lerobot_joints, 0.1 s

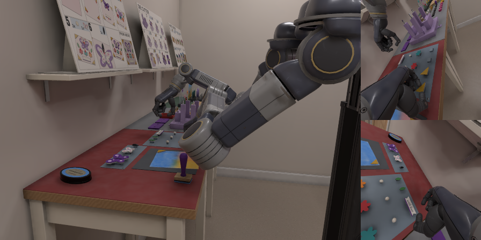R joints 55 53 -41 75 61 -87 -41, 551 -366 898, 0 1 -100, 82 58 0, 12, tips 17 28 107, 17 67 108, 6 43 74, -10 40 66, -21 39 59. L joints -9 50 -74 88 26 -69 37, 374 -203 829, 2 -2 -100, -62 79 -3, 6, tips 18 -31 106, 18 -61 107, 6 -43 71, -10 -40 64, -21 -39 57. Torso joints 541. Base. Camera 255 761 1144, 19 -96 -22, -98 -20 1
{"right_j1.pos": 55.2, "right_j2.pos": 52.7, "right_j3.pos": -41.5, "right_j4.pos": 74.6, "right_j5.pos": 61.4, "right_j6.pos": -87.0, "right_j7.pos": -40.9, "right_grip.pos": 13, "right_thumb_x.pos": 17.3, "right_thumb_y.pos": 27.6, "right_thumb_z.pos": 106.7, "right_index_x.pos": 17.3, "right_index_y.pos": 66.7, "right_index_z.pos": 107.7, "right_middle_x.pos": 6.4, "right_middle_y.pos": 43.4, "right_middle_z.pos": 74.2, "right_ring_x.pos": -9.9, "right_ring_y.pos": 40.1, "right_ring_z.pos": 66.0, "right_little_x.pos": -21.1, "right_little_y.pos": 39.4, "right_little_z.pos": 59.3, "left_j1.pos": -8.8, "left_j2.pos": 50.1, "left_j3.pos": -74.2, "left_j4.pos": 87.8, "left_j5.pos": 25.7, "left_j6.pos": -68.7, "left_j7.pos": 37.0, "left_grip.pos": 7, "left_thumb_x.pos": 18.0, "left_thumb_y.pos": -30.9, "left_thumb_z.pos": 105.9, "left_index_x.pos": 18.4, "left_index_y.pos": -60.9, "left_index_z.pos": 107.4, "left_middle_x.pos": 6.4, "left_middle_y.pos": -43.4, "left_middle_z.pos": 71.1, "left_ring_x.pos": -9.8, "left_ring_y.pos": -40.2, "left_ring_z.pos": 63.5, "left_little_x.pos": -21.4, "left_little_y.pos": -39.2, "left_little_z.pos": 57.2, "t1.pos": 541.0, "forward.pos": 0.0, "left.pos": 0.0, "turn_left.pos": 0.0}

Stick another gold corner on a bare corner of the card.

{"right_j1.pos": 55.2, "right_j2.pos": 52.7, "right_j3.pos": -41.5, "right_j4.pos": 74.7, "right_j5.pos": 61.4, "right_j6.pos": -87.0, "right_j7.pos": -40.9, "right_grip.pos": 13, "right_thumb_x.pos": 17.2, "right_thumb_y.pos": 26.8, "right_thumb_z.pos": 106.7, "right_index_x.pos": 16.8, "right_index_y.pos": 66.8, "right_index_z.pos": 108.2, "right_middle_x.pos": 6.4, "right_middle_y.pos": 43.5, "right_middle_z.pos": 74.3, "right_ring_x.pos": -9.9, "right_ring_y.pos": 40.1, "right_ring_z.pos": 66.2, "right_little_x.pos": -20.8, "right_little_y.pos": 39.5, "right_little_z.pos": 59.3, "left_j1.pos": -6.1, "left_j2.pos": 51.7, "left_j3.pos": -73.5, "left_j4.pos": 89.8, "left_j5.pos": 30.5, "left_j6.pos": -69.0, "left_j7.pos": 31.4, "left_grip.pos": 0, "left_thumb_x.pos": 18.1, "left_thumb_y.pos": -34.8, "left_thumb_z.pos": 104.9, "left_index_x.pos": 19.1, "left_index_y.pos": -56.8, "left_index_z.pos": 106.2, "left_middle_x.pos": 6.4, "left_middle_y.pos": -43.4, "left_middle_z.pos": 68.1, "left_ring_x.pos": -9.8, "left_ring_y.pos": -40.2, "left_ring_z.pos": 60.5, "left_little_x.pos": -20.4, "left_little_y.pos": -39.2, "left_little_z.pos": 55.6, "t1.pos": 541.0, "forward.pos": 0.1, "left.pos": 0.0, "turn_left.pos": 0.0}
